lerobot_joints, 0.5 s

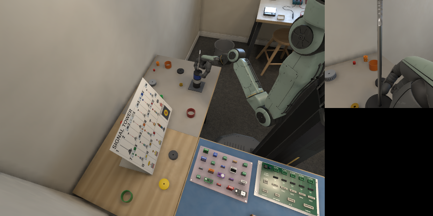R joints 52 -10 123 29 -73 13, 458 -240 129, 45 35 -82, 63 -78 2, 28, tips 23 24 129, 23 88 131, 8 54 76, -14 51 67. Torso joints 678. Base. Camera 327 593 960, 26 -51 -82, -94 -32 -9
{"j1.pos": 51.8, "j2.pos": -9.6, "j3.pos": 123.1, "j4.pos": 29.0, "j5.pos": -72.6, "j6.pos": 12.9, "grip.pos": 24, "thumb_x.pos": 22.6, "thumb_y.pos": 24.3, "thumb_z.pos": 129.3, "index_x.pos": 22.7, "index_y.pos": 87.8, "index_z.pos": 131.1, "middle_x.pos": 7.8, "middle_y.pos": 54.0, "middle_z.pos": 75.9, "ring_x.pos": -14.2, "ring_y.pos": 51.5, "ring_z.pos": 67.5, "t1.pos": 677.9, "forward.pos": 0.0, "left.pos": 0.0, "turn_left.pos": 0.0}

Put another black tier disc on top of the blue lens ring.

{"j1.pos": 51.8, "j2.pos": -9.9, "j3.pos": 122.7, "j4.pos": 29.1, "j5.pos": -71.8, "j6.pos": 12.5, "grip.pos": 10, "thumb_x.pos": 24.7, "thumb_y.pos": 27.3, "thumb_z.pos": 136.6, "index_x.pos": 20.9, "index_y.pos": 88.9, "index_z.pos": 140.5, "middle_x.pos": 7.8, "middle_y.pos": 53.5, "middle_z.pos": 77.8, "ring_x.pos": -13.7, "ring_y.pos": 51.0, "ring_z.pos": 68.4, "t1.pos": 677.7, "forward.pos": 0.1, "left.pos": 0.0, "turn_left.pos": 0.0}
